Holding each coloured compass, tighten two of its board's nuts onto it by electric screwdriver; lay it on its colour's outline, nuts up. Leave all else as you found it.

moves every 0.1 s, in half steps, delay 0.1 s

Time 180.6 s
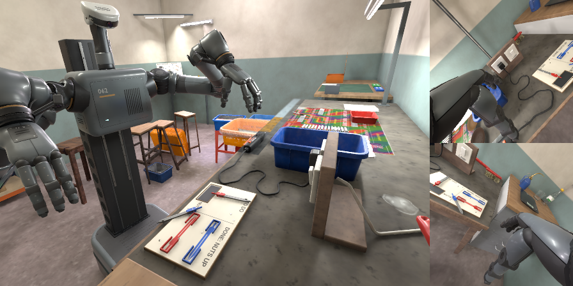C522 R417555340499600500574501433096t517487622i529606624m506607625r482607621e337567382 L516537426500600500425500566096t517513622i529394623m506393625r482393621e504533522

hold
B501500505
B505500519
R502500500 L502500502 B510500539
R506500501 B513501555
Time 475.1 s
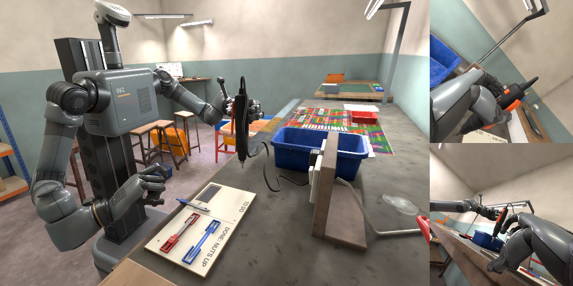C522 R461577374570548552548414514039t517504624i527575609m506543574r487540567e354589403 L516536398470502405405500530041t516482624i526425624m506425625r487461559e487568531

R504470498476492520500t500511485i499489500
R504470500478494520500t500510486i499494499
R504470500478494520500t500509492i500496500
R506470501478492518500t500510497i500498500e497462446
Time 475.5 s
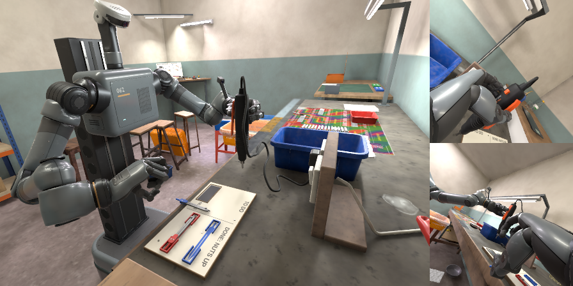C522 R461572373559567546560426531021t517517608i526565609m506543574r487540567e353582392 L516536398470502405405500530041t516482624i526425624m506425625r487461559e487568531

R508472501478492520500t500512499
R510476501476492520500t500502500i500498499
R514486497478492520500t500500499i500496498m500500498r500500498
R520494496478492520500t500501500i500501500m500500501r500500501
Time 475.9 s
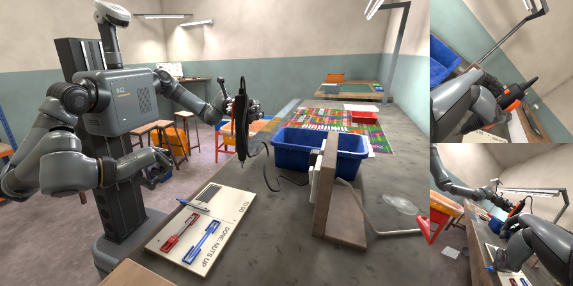C522 R463568373545581537567442546012t517524607i525562608m506543574r487540566e354574381 L516536398470502405405500530041t516482624i526425624m506425625r487461559e487568531

R529502492478492520500t500504500i500501501r500500501
R533508491476492520500t500504500i500502501r500500501
R535512489476492520500t500501500i500499500
R535514489478492520500t500502499i500497499m500500498r500500498
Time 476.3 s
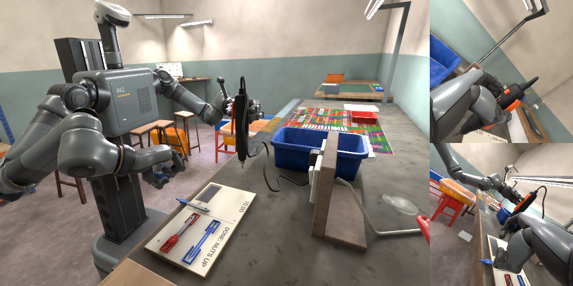C522 R470570370529592524571462559009t517528607i525563609m506543575r487540567e362565370 L516536398470502405405500530041t516482624i526425624m506425625r487461559e487568531

R535514489478492520500t500501500i500499500m500501500r500500499
R537514489476492518500t500502500i500501500r500500501
R535518491476492518500m500500501r500500501
R531524493476494518500
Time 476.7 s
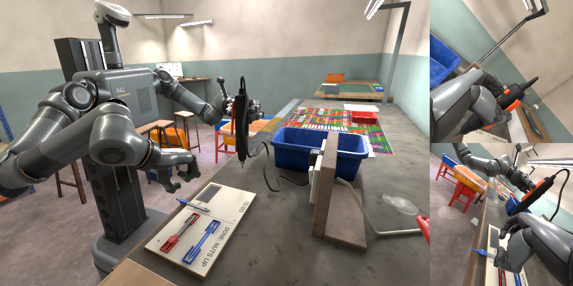C522 R477574367514599510572483568007t517529607i525562609m506544575r487540567e374558364 L516536398470502405405500530041t516482624i526425624m506425625r487461559e487568531

R525528492480494516500i500501500
R518532496485494515500
R512528497487496511500
R508520499492498505500
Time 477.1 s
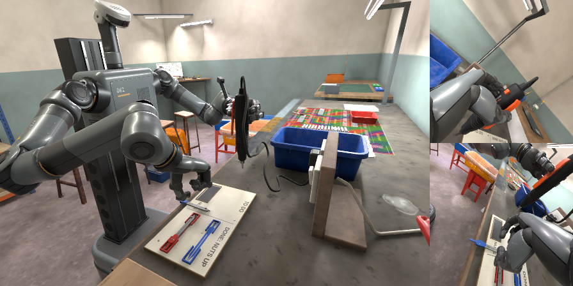C522 R481581365502600498570500572007t517530607i525563609m506544575r487540567e381555362 L516536398470502405405500530041t516482624i526425624m506425625r487461559e487568531

R504510500496500502500
hold
hold
hold
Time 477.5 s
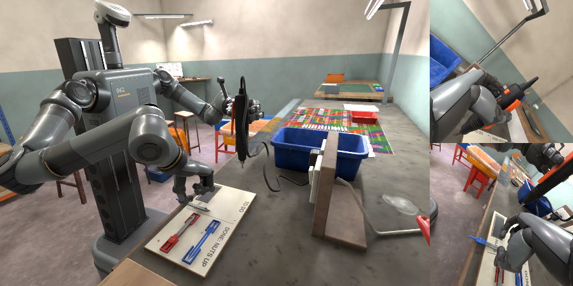C522 R481582365501600496570502572007t517530607i525563609m506544575r487540567e382555362 L516536398470502405405500530041t516482624i526425624m506425625r487461559e487568531

hold
hold
hold
hold
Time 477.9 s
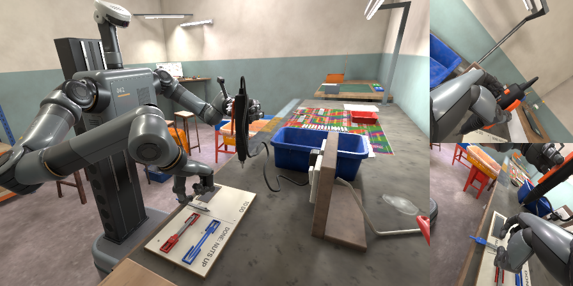C522 R481582365502600496570502571007t517530607i525563609m506544575r487540567e382555362 L516536398470502405405500530041t516482624i526425624m506425625r487461559e487568531

hold
hold
hold
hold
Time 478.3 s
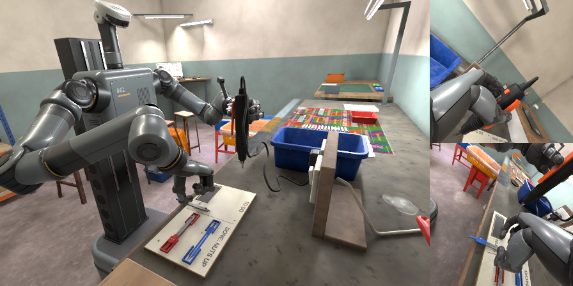C522 R481582365502600496570502571007t517530607i525563609m506544575r487540567e382555362 L516536398470502405405500530041t516482624i526425624m506425625r487461559e487568531

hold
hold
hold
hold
